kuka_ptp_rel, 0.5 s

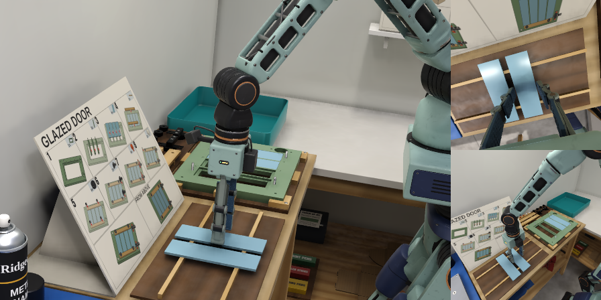R joints -35 42 4 98 -4 40 42, 436 320 886, 0 0 -100, 0 -100 0, 55. Torso joints 393. Base. Camera 198 1592 1534, 18 -92 -35, -97 -22 9

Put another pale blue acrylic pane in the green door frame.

PTP_REL {A1 -0.04, A2 0.75, A3 -0.07, A4 -0.14, A5 -0.05, A6 -0.57, A7 0.02}
GRIP(48.3)
